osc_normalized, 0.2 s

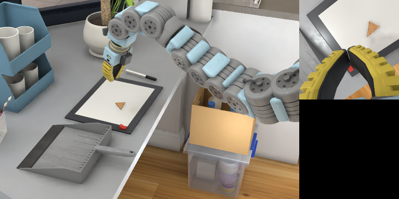R 789 -148 999, 26 -15 -95, -40 -92 3, 1. Camera 238 1184 1826, 25 -81 -54, -95 -31 2

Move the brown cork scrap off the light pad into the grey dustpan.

[0.012, -0.182, -0.208, -0.032, -0.074, -0.102, 1.00]
